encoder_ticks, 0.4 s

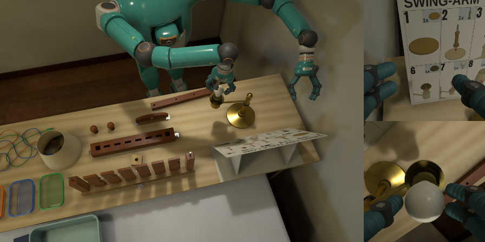R joints 111 19 -64 53 93 -102 -160, 526 56 278, -1 1 -100, -77 -63 0, 45, tips 0 -32 146, 12 30 146, -12 30 146. L joints 77 70 -53 67 -80 46 -107, 715 362 270, 71 -34 -61, -43 -90 0, 60, tips 0 39 145, 12 -38 147, -12 -38 147. Torso joints 472. Base. Camera 983 -357 1217, -38 20 -90, 45 89 0
3308,2259,1316,2655,3103,883,225,45,0,-32,146,12,30,146,-12,30,146,2924,2845,1446,2807,1135,2573,832,60,0,39,145,12,-38,147,-12,-38,147,472,0,0,2048

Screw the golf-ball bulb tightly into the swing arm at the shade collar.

3306,2258,1319,2652,3098,883,330,23,0,-26,146,12,24,146,-12,28,146,2925,2845,1446,2807,1135,2573,832,60,0,39,145,12,-38,146,-12,-38,147,472,0,0,2048
